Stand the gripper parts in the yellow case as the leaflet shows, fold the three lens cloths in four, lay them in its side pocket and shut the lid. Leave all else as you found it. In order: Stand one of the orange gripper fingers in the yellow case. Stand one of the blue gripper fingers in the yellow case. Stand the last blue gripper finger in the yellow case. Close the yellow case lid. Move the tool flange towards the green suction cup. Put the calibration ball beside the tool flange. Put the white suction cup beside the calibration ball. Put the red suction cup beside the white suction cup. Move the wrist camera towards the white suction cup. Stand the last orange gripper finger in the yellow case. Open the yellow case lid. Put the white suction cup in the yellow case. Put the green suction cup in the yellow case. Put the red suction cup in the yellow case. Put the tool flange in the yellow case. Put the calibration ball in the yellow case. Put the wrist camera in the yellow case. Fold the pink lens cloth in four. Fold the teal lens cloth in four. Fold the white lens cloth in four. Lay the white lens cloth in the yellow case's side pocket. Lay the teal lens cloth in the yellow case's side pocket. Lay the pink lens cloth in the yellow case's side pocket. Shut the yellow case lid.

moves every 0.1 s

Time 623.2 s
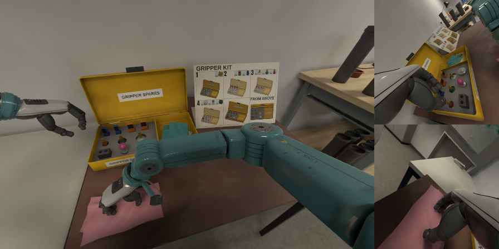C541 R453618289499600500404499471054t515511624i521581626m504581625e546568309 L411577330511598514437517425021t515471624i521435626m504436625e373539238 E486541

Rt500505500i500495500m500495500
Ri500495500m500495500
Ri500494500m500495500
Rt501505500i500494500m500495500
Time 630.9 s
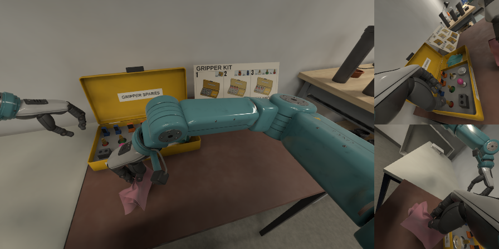C541 R465588296500600500401500510001t514533624i521548625m503548626e558551315 L411577330511598514437518425021t515471624i521435626m504436625e373539238 E486541

R518500511500517499500
R518500511500517499500t506539482
R517499512500516500500
R517499512500516500500
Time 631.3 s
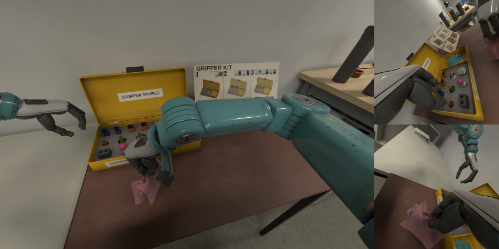C541 R473588301500600500406500534000t513533625i521548625m503549626e564551315 L411577330511598514437518425021t515471624i521435626m504436625e373539238 E486541

R518499512500517499500m502486492
R517500513500517499500
R516500514500517499500
R516500515499517499500
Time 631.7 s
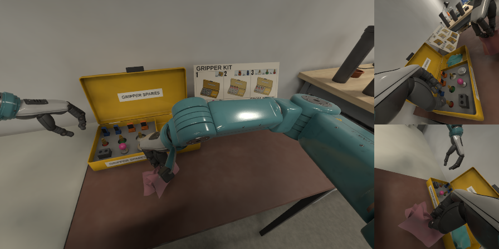C541 R480588307501600499418501557001t513533625i521548625m504549627e569551314 L411577330511598514437518425021t515471624i521435626m504436625e373539238 E486541

R516500515499517499500e509495499
R516500516499517499500
R515500517499517498500
R514501518498517498500
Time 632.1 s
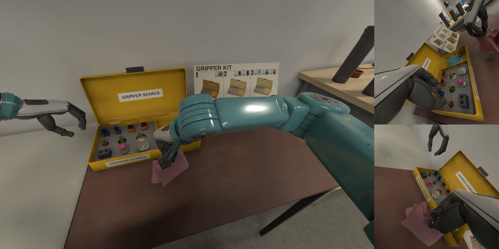C541 R487588314502600497435504576000t513533625i521548625m504549627e573550314 L411577330511598514437517425021t515471624i521435626m504436625e373539238 E486541

R514501518499517499500
R514501517499517499500
R515500517498517498500
R514500518498516498500
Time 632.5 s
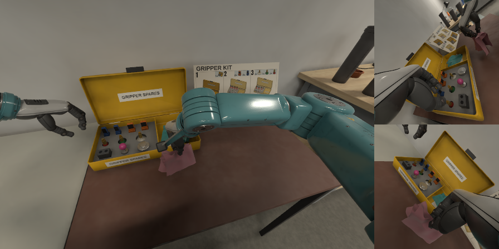C541 R493588322503600494456507589000t512533624i521547625m504549627e575550314 L411577330511598514437517425021t515471624i521435626m504436625e373539238 E486541

R513501517499515499500
R512501514499514499500
R509501511499511499500
R506500508500507499500
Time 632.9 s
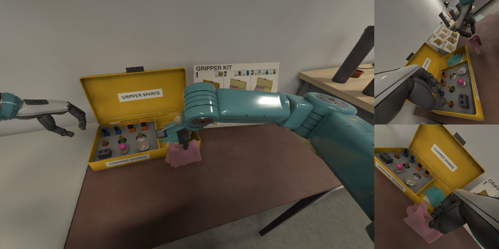C541 R497589327503600492473509596000t512533624i521547625m504549627e576550313 L411577330511598514437517425021t515471624i521435626m504436625e373539238 E486541

R503500504500504499500
hold
R500500500
hold
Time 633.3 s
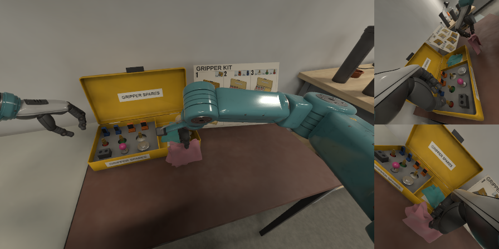C541 R498589328503600491475509596000t512533624i521547625m504549627e575550313 L411577330511598514437517425021t515471624i521435626m504436625e373539238 E486541

hold
hold
hold
hold
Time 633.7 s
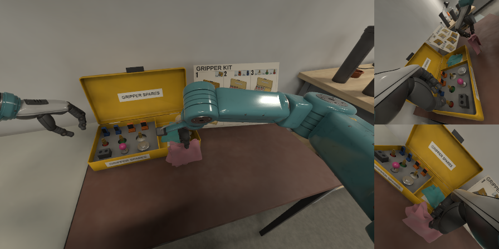C541 R498589328503600492475509596000t512533624i521547625m504549627e575550313 L411577330511598514437517425021t515471624i521435626m504436625e373539238 E486541

hold
hold
hold
hold
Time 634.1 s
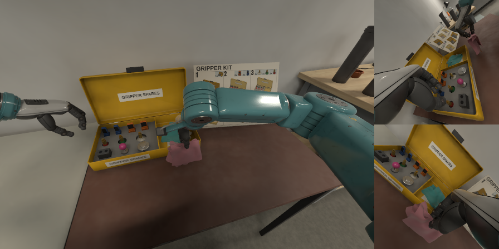C541 R498589328503600492475509596000t512533624i521547625m504549627e575550313 L411577330511598514437517425021t515471624i521435626m504436625e373539238 E486541

R499503503499500500500
R498506506498500500500
R497509509497500500500
R497510511496500500500
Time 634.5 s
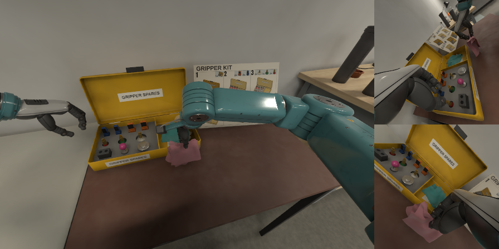C541 R497592331503599488475512596000t512533624i521547625m504549627e575551313 L411577330511598514437517425021t515471624i521435626m504436625e373539238 E486541

R497510513496500500500e497500501
R496509514497500500500
R496508514497500499500
R496507514
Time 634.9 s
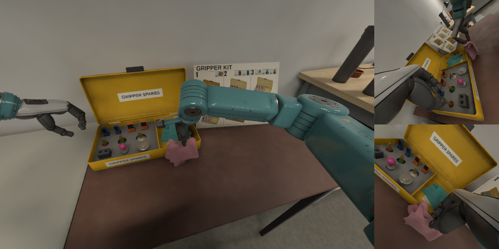C541 R495595336504598483475518595000t512533624i521547625m504549627e573551314 L411577330511598514437517425021t515471624i521435626m504436625e373539238 E486541

R496507514498500500500
R497507514498500500500
R497507514498500499500
R496507514497500499500
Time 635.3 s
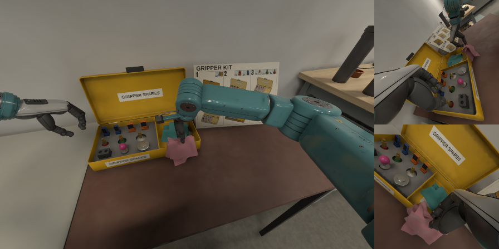C541 R494598342505598479475521594000t512533624i521547625m504549627e570552314 L411577330511598514437517425021t515471624i521435626m504436625e373539238 E486541

R496508514
R496508514498500500500
R497508514498500500500
R497509514498500499500
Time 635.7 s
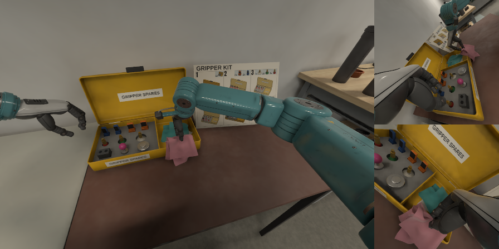C541 R492602348506597476475525594000t512533624i521547625m504549627e566553314 L411577330511598514437517425021t515471624i521435626m504436625e373539238 E486541

R496509513
R496509513499500500500
R497509513499500500500
R497508514499500500500
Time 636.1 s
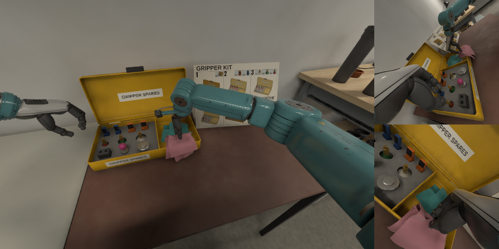C541 R491605354507596474475527593000t512533624i521547625m504549627e562555314 L411577330511598514437517425021t515471624i521435626m504436625e373539238 E486541

R496507514
R496506514
R496505514502500500500
R497504515503500501500
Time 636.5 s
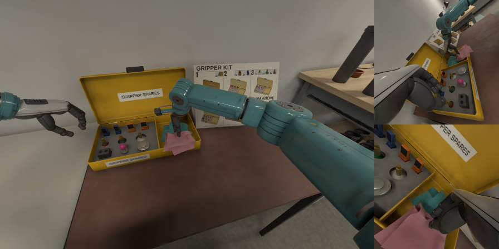C541 R489608360507596474475526593000t512533625i521547625m504549627e557555314 L411577330511598514437517425021t515471624i521435626m504436625e373539238 E486541

R496503515503500501500
R496502515503500501500
R496501515503500501500
R496500515503500501500
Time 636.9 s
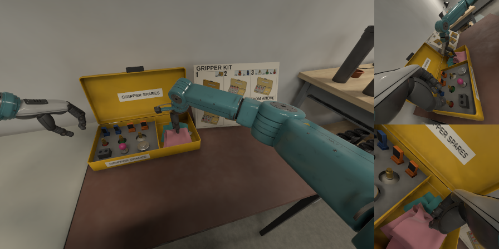C541 R487609366505597478475523594000t512533624i521547625m504549627e553555314 L411577330511598514437517425021t515471624i521435626m504436625e373539238 E486541

R496500515504500501500
R496500515504501501500
R497500514503501500500
R497499512503500500500
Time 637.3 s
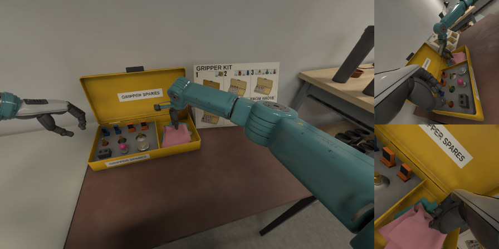C541 R486609373504598482475518595000t512533624i521547625m504549627e549555314 L411577330511598514437517425021t515471624i521435626m504436625e373539238 E486541

R498500509503500501500
R498500507
hold
R499500501501500500500
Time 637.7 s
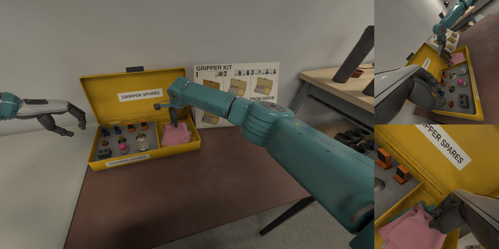C541 R485609375503599485475516595000t512533624i521547625m504549627e547555313 L411577330511598514437517425021t515471624i521435626m504436625e373539238 E486541

Re501496501
hold
hold
hold
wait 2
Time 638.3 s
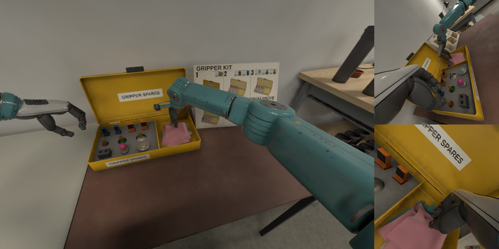C541 R485609375504599485475515596000t512533624i521547625m504549627e547554313 L411577330511598514437517425021t515471624i521435626m504436625e373539238 E486541

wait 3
Rt507538483m501486491
R500499501t506527489i498488493m500494494
Rt504507497i500509501m500508498
R500499501t503494500i499513500m500516499
R500499501t503491501i497520501m501515500
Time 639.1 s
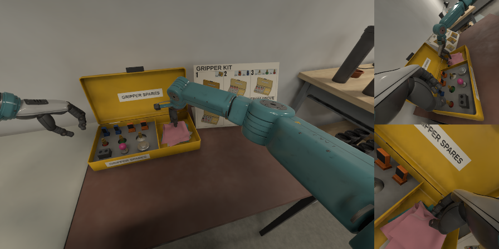C541 R485609376504599485475515596006t514535623i522555625m504558625e547554313 L411577330511598514437517425021t515471624i521435626m504436625e373539238 E486541

R500499502t501490501i498515500m500511500
R500499501501500500500t500496500i500507500m500504500
R500499501
Rm500499500
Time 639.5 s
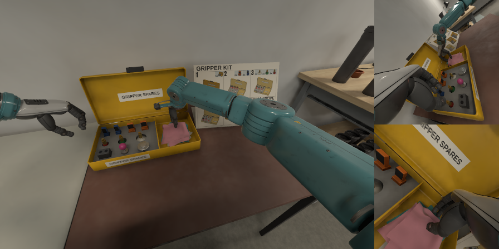C541 R485608376504599486475514596027t515526624i521568625m504568625e547554314 L411577330511598514437517425021t515471624i521435626m504436625e373539238 E486541

Ri500499500
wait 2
R499497501
R499495501
R500493501501500500500
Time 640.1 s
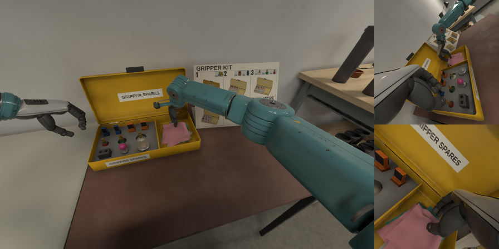C541 R485607376504599486475514596026t515526624i521567625m504567625e546553313 L411577330511598514437517425021t515471624i521435626m504436625e373539238 E486541

R500491501
R501490501502500501500
R501490500503499501500
R503491499504499501500
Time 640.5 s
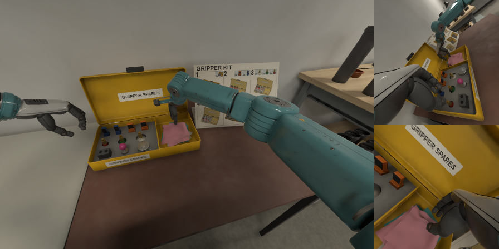C541 R485603377503599489474511596026t515526624i521567625m504567625e549552314 L411577330511598514437517425021t515471624i521435626m504436625e373539238 E486541

R504492497504500501500t500502500i500498500m500497500
R504493496503500501500t500504500i500496500m500495500
R504494497503500501500t500504500i500495500m500495500
R504495498503500501500t500504500i500496500
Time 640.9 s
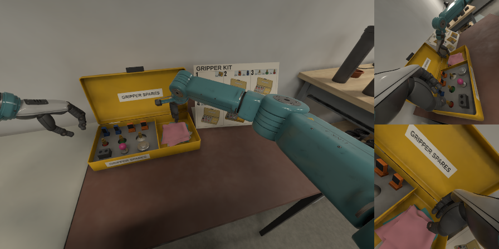C541 R487600376501600495474505596019t515529624i521564625m504563625e554551315 L411577330511598514437518425021t515471624i521435626m504436625e373539238 E486541

R503497498i500498500
Rt501511497i500493498m500496499
Rt500501500i500499500m500499500
Rt500507498i500495499m500497499
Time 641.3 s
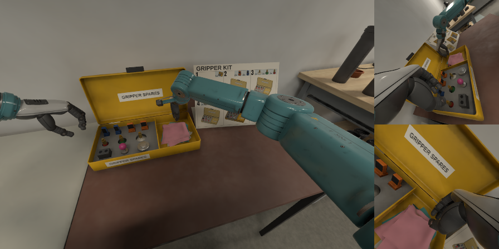C541 R487599375501600496474504596008t516536623i521558624m504560625e556551315 L411577330511598514437517425021t515471624i521435626m504436625e373539238 E486541

Rt499496502i500503501m500502501
hold
hold
hold
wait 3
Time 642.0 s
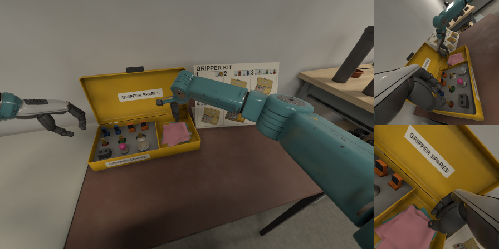C541 R487599375501600496474504596014t515532625i521561625m504562626e556551315 L411577330511598514437517425021t515471624i521435626m504436625e373539238 E486541

R500501498501500500500
R500503496502500500500
R500504495502500500500
R500504496502500501500
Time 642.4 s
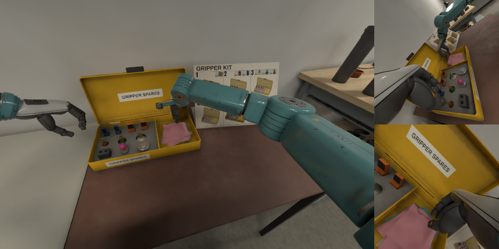C541 R487600374500600499474502597014t515532625i521561625m504562626e557552315 L411577330511598514437517425021t515471624i521435626m504436625e373539238 E486541

R500504496
R500504495502501500500
R500504495502501500500
R500504495502500500500
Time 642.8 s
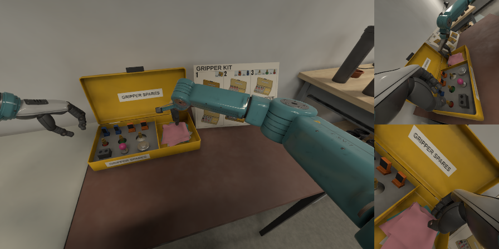C541 R487602372500600501475499597014t515532625i521561625m504562626e559554315 L411577330511598514437517425021t515471624i521435626m504436625e373539238 E486541

R500504495
R500504496501500501500
R500505497502500501500
R500505498
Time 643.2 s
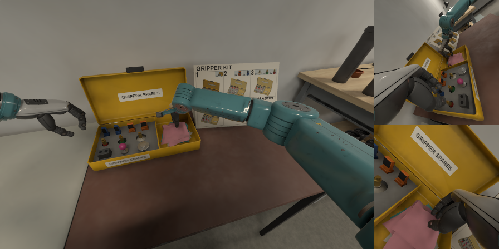C541 R487604370499600504475496597014t515532625i521561625m504562626e561555314 L411577330511598514437517425021t515471624i521435626m504436625e373539238 E486541

R500505499
R500506499
R500506499501500500500
R499506500
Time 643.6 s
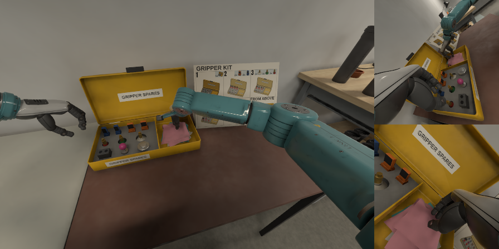C541 R487606370499600505475495597014t515532625i521561625m504562626e561557314 L411577330511598514437517425021t515471624i521435626m504436625e373539238 E486541

R499506501
R499506501
R500506500
R500506500
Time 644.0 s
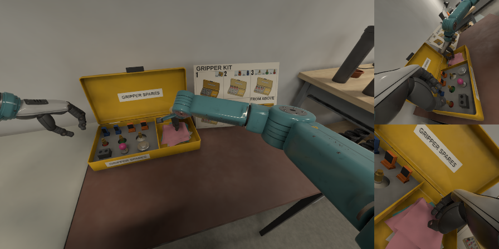C541 R487609370499600505474495597014t515532625i521561625m504562626e561558314 L411577330511598514437517425021t515471624i521435626m504436625e373539238 E486541

R500506500
R500506500
R500506500501500500500
R500506501e500499500
